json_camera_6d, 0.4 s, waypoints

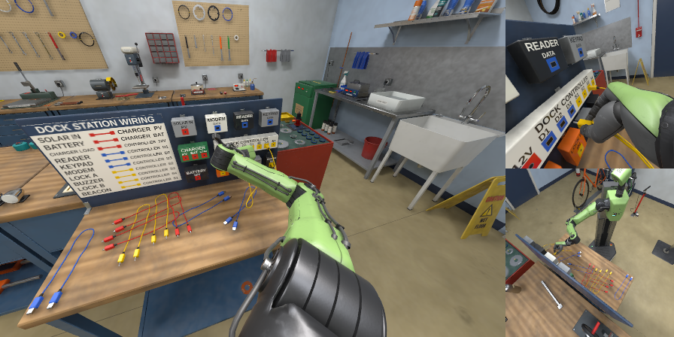R -50 -58 753, -24 11 96, 92 -29 26, 2, tips 18 35 124, 16 58 125, 7 46 62, -10 44 56. Base. Head -60 36. Camera 607, 0 -81 -58
{"arm": {"position": [-0.050, -0.058, 0.753], "rotation": [-0.311, -0.950, 0.030, 0.919, -0.292, 0.265], "gripper": 0.002, "thumb": [0.018, 0.035, 0.124], "index": [0.016, 0.058, 0.125], "middle": [0.007, 0.046, 0.062], "ring": [-0.010, 0.044, 0.056]}, "base": [0.000, 0.000, 0.000], "head": [-1.044, 0.620]}

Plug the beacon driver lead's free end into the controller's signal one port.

{"arm": {"position": [-0.050, -0.058, 0.753], "rotation": [-0.311, -0.950, 0.030, 0.919, -0.292, 0.264], "gripper": 0.000, "thumb": [0.018, 0.054, 0.117], "index": [0.019, 0.039, 0.117], "middle": [0.007, 0.045, 0.062], "ring": [-0.010, 0.044, 0.056]}, "base": [0.000, 0.000, 0.000], "head": [-1.043, 0.620]}
